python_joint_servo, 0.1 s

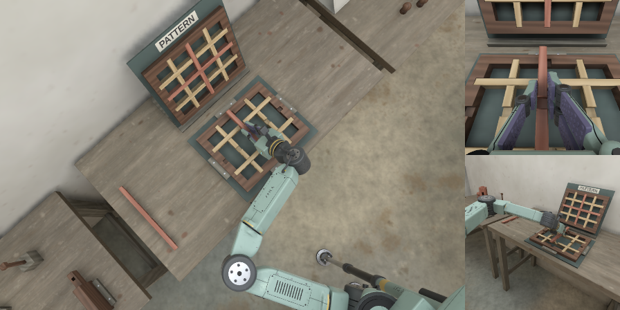R joints -35 93 91 114 141 81 -86, 838 -167 72, 80 1 -60, 1 -100 -1, 15. Torso joints 618. Base. Camera 655 92 1162, 14 -14 -98, -70 -72 0
arm.servo_j([-0.611, 1.623, 1.593, 1.998, 2.455, 1.411, -1.493])
arm.gripper.move(0.015)
torso.move(0.618)
base.move(0.000, 0.000, 0.000)

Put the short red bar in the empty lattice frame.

arm.servo_j([-0.586, 1.610, 1.604, 1.994, 2.473, 1.418, -1.520])
arm.gripper.move(0.000)
